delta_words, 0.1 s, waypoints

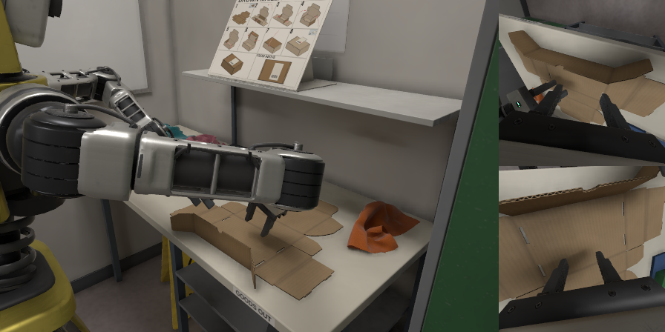R 20 499 796, -24 94 24, -65 -34 68, 52. L -122 440 809, 53 85 1, -54 33 78, 70. Base. Camera 550, 0 39 92, 100 0 0

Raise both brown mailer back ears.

R right 16 up 3 near 7 tipnear 1 tipright 2 open 18 L right 9 up 1 away 24 tipnear 1 ccw 1 tipleft 4 B500500500
